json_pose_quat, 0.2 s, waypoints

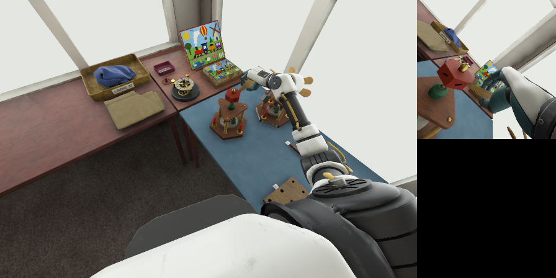R 600 -400 238, 52 6 -85, 76 42 50, 20, tips 15 28 124, 24 62 125, 6 65 125, -10 42 56, -22 41 51. Base. Camera 59 -28 732, 52 -18 -83, -32 -95 0
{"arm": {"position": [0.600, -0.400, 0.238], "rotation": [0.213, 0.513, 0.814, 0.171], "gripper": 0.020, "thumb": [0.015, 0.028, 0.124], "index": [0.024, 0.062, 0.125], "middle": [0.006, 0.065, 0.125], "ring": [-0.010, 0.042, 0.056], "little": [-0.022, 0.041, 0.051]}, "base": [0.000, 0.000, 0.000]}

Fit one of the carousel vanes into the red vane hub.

{"arm": {"position": [0.598, -0.394, 0.238], "rotation": [0.216, 0.514, 0.812, 0.172], "gripper": 0.006, "thumb": [0.017, 0.044, 0.120], "index": [0.023, 0.053, 0.123], "middle": [0.005, 0.055, 0.121], "little": [-0.021, 0.041, 0.051]}}
